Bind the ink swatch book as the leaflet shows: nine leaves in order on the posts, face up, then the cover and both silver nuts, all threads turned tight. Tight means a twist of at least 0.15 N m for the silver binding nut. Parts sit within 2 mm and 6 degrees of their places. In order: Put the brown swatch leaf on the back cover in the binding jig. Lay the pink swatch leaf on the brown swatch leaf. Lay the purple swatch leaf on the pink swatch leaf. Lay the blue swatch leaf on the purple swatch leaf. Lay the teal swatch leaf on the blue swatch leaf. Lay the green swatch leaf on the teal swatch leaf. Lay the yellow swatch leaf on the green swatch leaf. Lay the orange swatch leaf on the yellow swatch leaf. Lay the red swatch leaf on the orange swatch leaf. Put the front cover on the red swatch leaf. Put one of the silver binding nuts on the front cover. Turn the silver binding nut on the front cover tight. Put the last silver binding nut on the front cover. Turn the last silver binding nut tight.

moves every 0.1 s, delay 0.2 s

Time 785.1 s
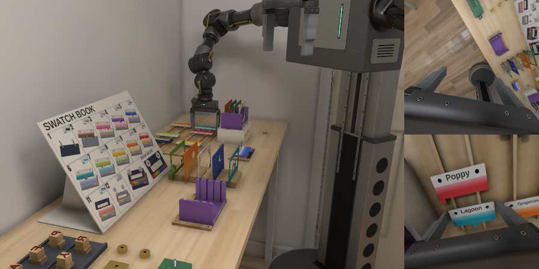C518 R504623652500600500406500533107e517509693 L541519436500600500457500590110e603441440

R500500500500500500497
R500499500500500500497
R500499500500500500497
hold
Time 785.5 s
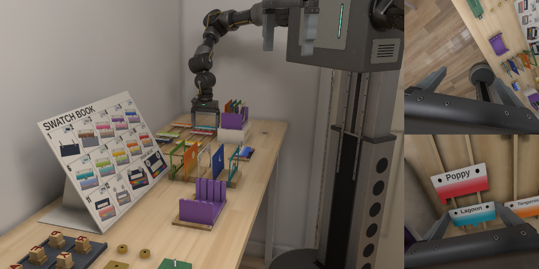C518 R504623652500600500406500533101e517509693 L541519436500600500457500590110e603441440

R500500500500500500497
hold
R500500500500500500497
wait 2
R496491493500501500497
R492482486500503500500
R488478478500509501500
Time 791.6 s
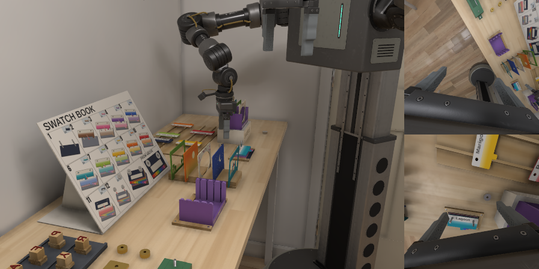C518 R521608587500600500490500600110e490513632 L541519436500600500457500590110e603441440

R471496520500480500500
R470497521500480500500
R470498522500481500500e506490525
R469498523500481500500e506489523
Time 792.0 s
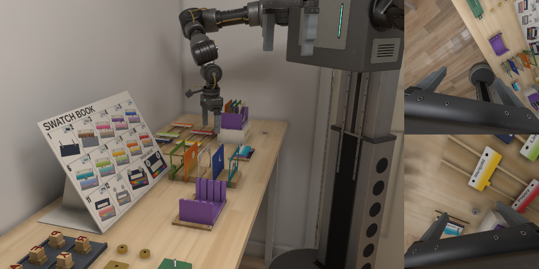C518 R507606596500600500460500592110e491508645 L541519436500600500457500590110e603441440

R468499523500481500500e506490522
R467501524500481500500e506492520
R467502524500481501500
R465504526500480501500
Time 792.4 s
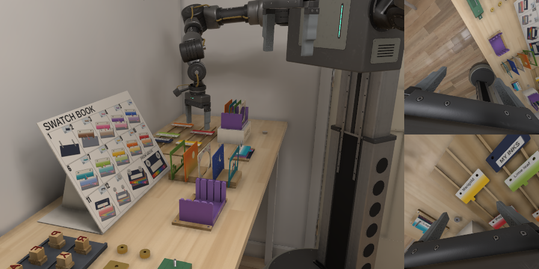C518 R496606604501600500440500580110e493504655 L541520436500600500457500590110e603441440

R465505526500480500500
R464508527500481500500
R463511527500481500500
R465514526500482500500
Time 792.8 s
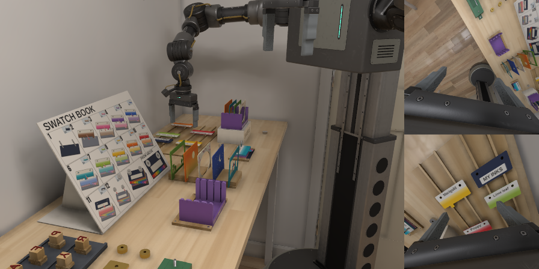C518 R479607615501600500419500558110e495502661 L541519436500600500456500590110e603442440

R468516523500484501500
R477516517500488501500
R486514511500493500500
R494508504
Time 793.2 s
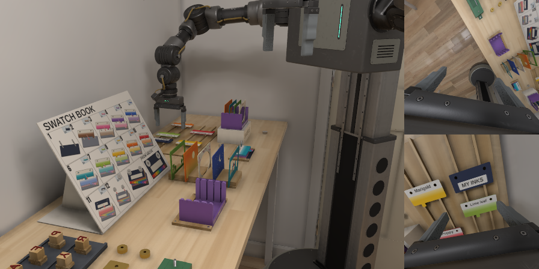C518 R465613625500600500407500537110e495504662 L541519436500600500457500590110e603442440

hold
R501500500500500501500
hold
R500500500
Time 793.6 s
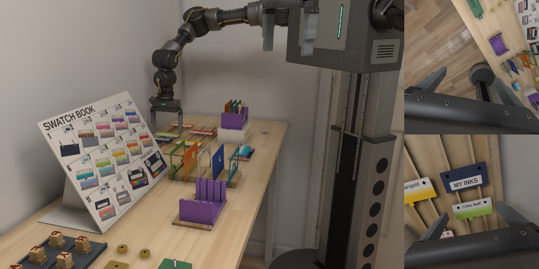C518 R463616626501600500406501534110e495507660 L541519436500600500457500590110e603442440

R499504500
R499511500
R500515500
R500515500
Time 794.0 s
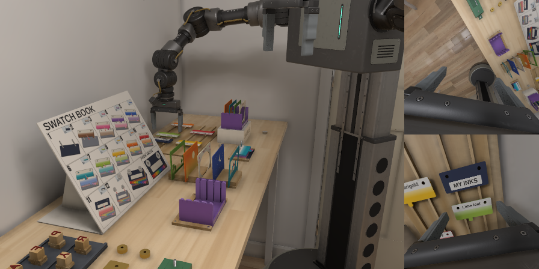C518 R463617626500600500406500534110e495507660 L541519436500600500457500590110e603442440

R500511500
R500505500
R501501500
R501500500
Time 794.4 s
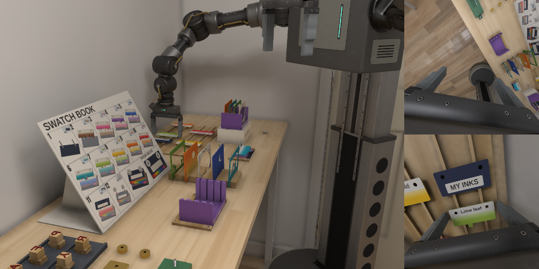C518 R462623626500600500406500533110e495511658 L541519436500600500457500590110e603442440

R500500500500500500497
hold
R500500500
R501500500500500500497
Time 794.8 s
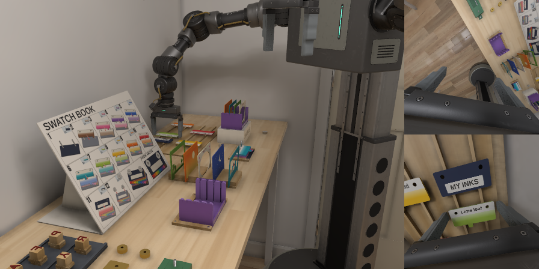C518 R462623626500600500406500533107e495511658 L541519436500600500457500590110e603442440

hold
R500500500500500500497
hold
R500500500500500500497
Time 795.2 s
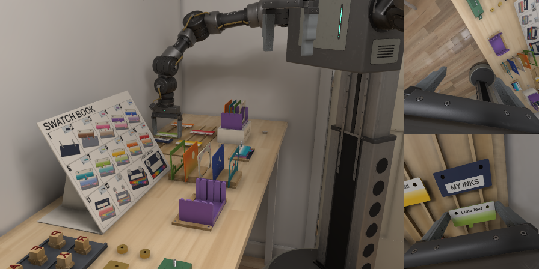C518 R463623626500600500406500533101e495511658 L541519436500600500457500590110e603442440

hold
R500500500500500500497
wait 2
R506490496500501500500e500492503
R512481492500503500500e501486507
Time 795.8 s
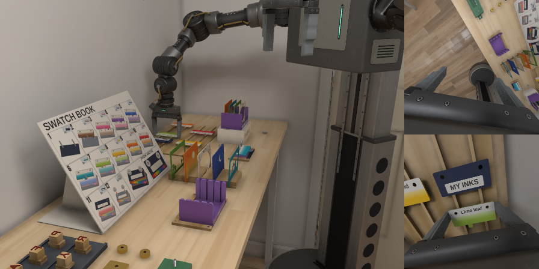C518 R462623626500600500406500533100e495511658 L541519436500600500457500590110e603442440

R517478488500509500497e501485507
R520482486500515500500
R521485484500519500500
R522487483500519500500
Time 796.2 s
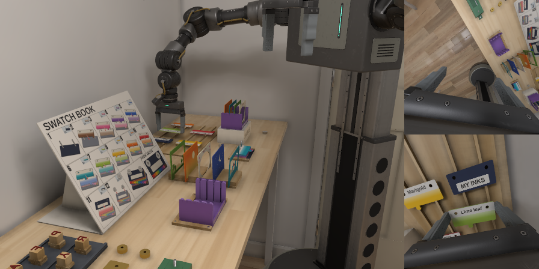C518 R468617623500600500409500541100e495507660 L541519436500600500457500590110e603441440

R524489483500519499500
R525489483500519499500
R526489481500520500500
R526490480500520500500
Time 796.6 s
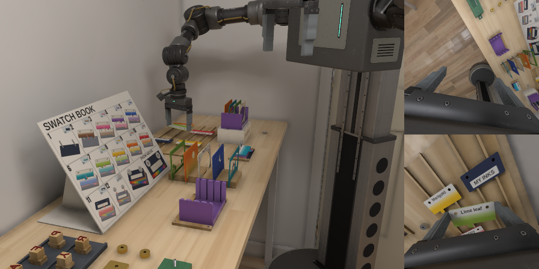C518 R477611616500600500423500564100e495505662 L541520436500600500457500590110e603441440

R527491480500520500500
R528491480500519499500
R529492479500519499500
R529493479500519500500e493499483
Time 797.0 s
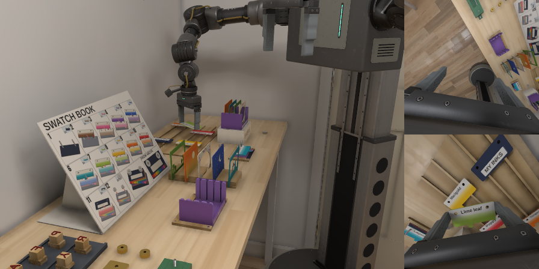C518 R488607609500600500444500583100e495505660 L541519436500600500457500590110e603441440

R530494479500519500500
R531494478500520500500
R533495477500520500500
R534497476500520500500
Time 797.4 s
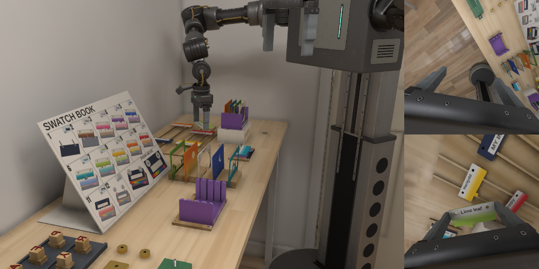C518 R500604600500600500468500595100e493505654 L541519436500600500456500590110e603442440

R535499475500519499500
R536501475500519499500
R538504475500519500500
R539507474500519500500e498513449
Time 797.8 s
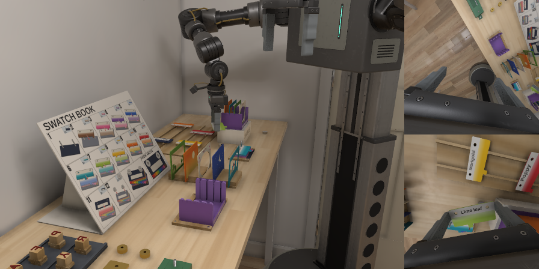C518 R515603591500600500495500600100e490508642 L541519436500600500456500590110e603442440

R537512475500518499500e501509445
R533515478500517499500e503508449
R524516485500512500500e505513464
R515514491500507500500
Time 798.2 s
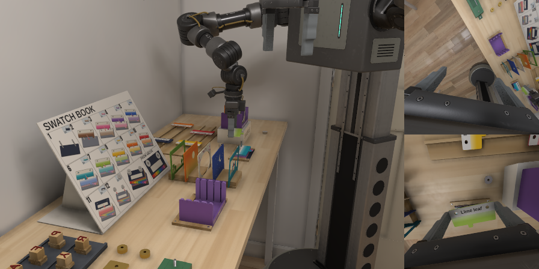C518 R530607581500600500521500598100e489513622 L541519436500600500457500590110e603441440

R507509497500503500500
hold
hold
hold
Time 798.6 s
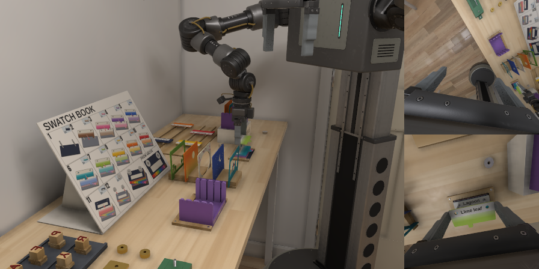C518 R536612578500600500530500595100e491518612 L541519436500600500457500590110e603441440

hold
R499505500
R499511500
R500512501
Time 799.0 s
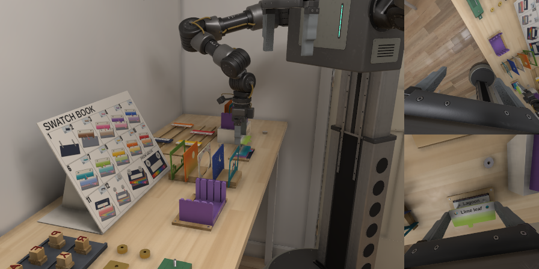C518 R536612578500600500530500595100e491518612 L541520436500600500457500590110e603441440

R501510501
R500508500
R500509500
R500510500
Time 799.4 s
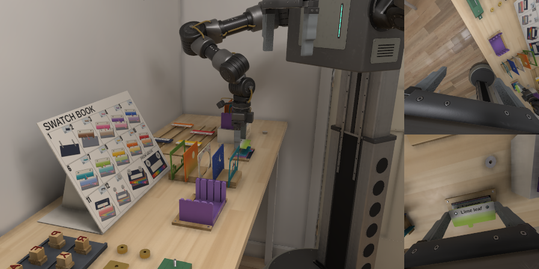C518 R536616578500600500530500595100e492521613 L541519436500600500457500590110e603441440

R500512500
R500509500
R501505500500500500510
hold
